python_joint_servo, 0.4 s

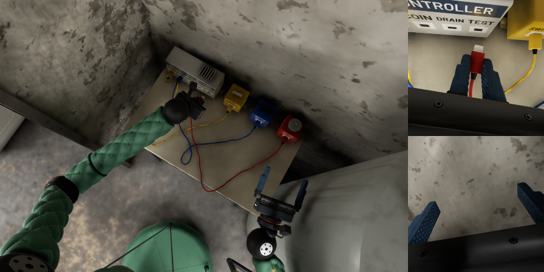R joints -5 38 -29 138 -54 -40 -95, 604 -181 373, 97 14 21, 18 -97 -17, 110. L joints 12 24 -24 107 18 -75 19, 758 199 92, 54 -11 -83, -19 -98 0, 17. Torso joints 945. Base. Camera 415 -7 1380, 18 9 -98, 48 -88 0
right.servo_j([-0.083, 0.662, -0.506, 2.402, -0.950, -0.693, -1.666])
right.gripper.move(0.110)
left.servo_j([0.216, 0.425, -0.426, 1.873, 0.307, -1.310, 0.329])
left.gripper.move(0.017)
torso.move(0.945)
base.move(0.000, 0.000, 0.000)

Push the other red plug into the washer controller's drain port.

left.servo_j([0.197, 0.405, -0.388, 1.798, 0.228, -1.271, 0.410])
left.gripper.move(0.000)
